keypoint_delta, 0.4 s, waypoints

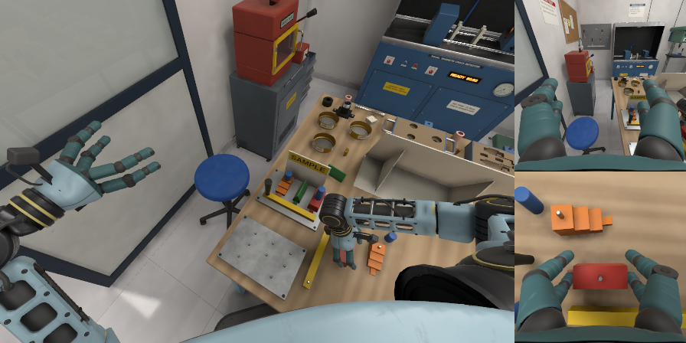R 297 707 197, 44 87 -23, -46 -1 -89, 69, tips 19 -43 131, 19 42 132, -19 47 132, -19 -47 132. L -249 298 272, 48 7 87, 88 3 -48, 112, tips 19 66 131, 19 -66 131, -19 -66 131, -19 66 131. Base. Camera 749, 0 81 59, 100 0 0

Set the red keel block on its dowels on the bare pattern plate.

R501501500483501469515501531t500520498i500472495m500472496r500528496 L500500500500500501500500501 B500500500
